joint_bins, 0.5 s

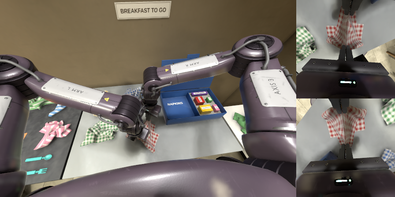R joints 103 24 -112 110 -67 11 30, 391 -49 141, -10 7 -99, 57 82 0, 2. L joints 99 16 -107 129 -72 -11 166, 306 10 141, 12 -8 -99, -57 -82 0, 2. Torso joints 765. Base. Head -8 52. Camera 130 -11 669, 61 -9 -79, -14 -99 0

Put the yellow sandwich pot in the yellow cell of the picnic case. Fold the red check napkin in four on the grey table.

142 138 139 128 118 149 150 11 155 143 137 127 132 164 87 0 132 128 128 128 128 128
